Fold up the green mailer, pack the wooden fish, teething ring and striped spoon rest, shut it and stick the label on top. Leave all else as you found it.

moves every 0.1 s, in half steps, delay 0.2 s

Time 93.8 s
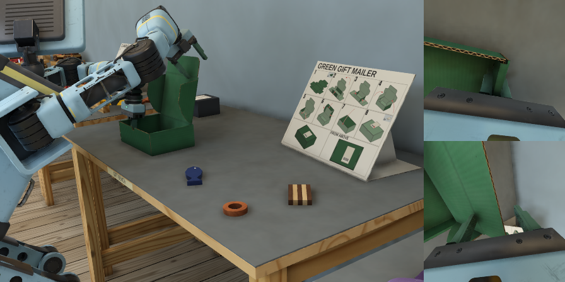C516 R487562673551579533567439543074e454542581 L419625685488599491445501584009e359563725

R503556501517500471463e524522464
R506562501518500473500
R504544502520500472474
R506538501520500472500
R508534504518500470500
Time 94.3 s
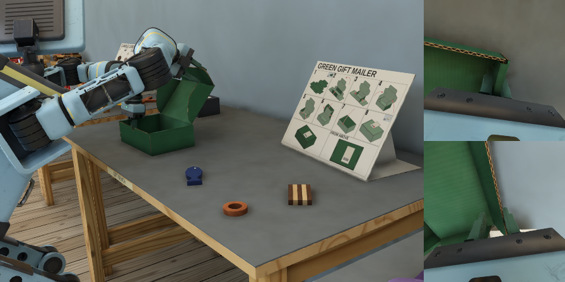C516 R490570674569556545547417531035e459547573 L419625685488599491445501584009e359563725

R512528506518502470500
R512524506520500472500
R509518506516500477500
R508514504510500483500
R505508504506500491500
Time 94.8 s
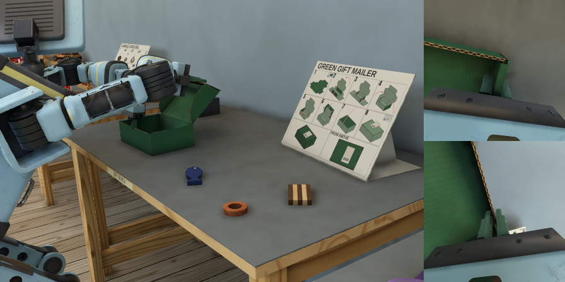C516 R491577675581527553522404514010e463555571 L419625685488599491445501584009e359563725

hold
R501504502
hold
hold
R495494496495500506540
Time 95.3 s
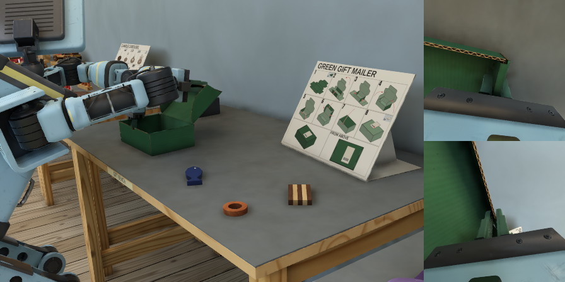C516 R492578676582517554515402509010e463558572 L419625685488599491445501584009e359563725

R486484490490500514500
R473468482485500525500 L497512499
R464456476480500531540e487442485 L497510499499502503517
R457444473478500535540 L497508499
R454438471476500536540 L499504498500502500515
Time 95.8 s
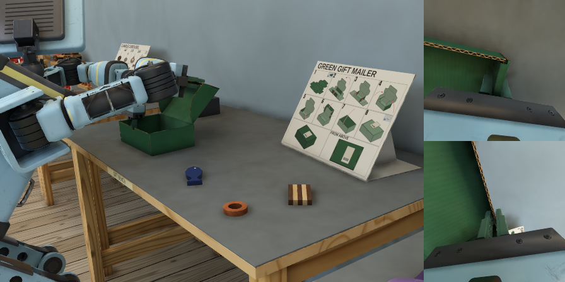C516 R489574674580529552525404516012e462553570 L419625685488599491445501584009e359563725

R450430469476500536529 L498490497
R451424464478500535526 L498472497
R457430447483498529500e487466485 L496442498504500495500
R467442428488498518500e502488464 L494422499506500491500
R484456409494500509500 L493408500508500487500
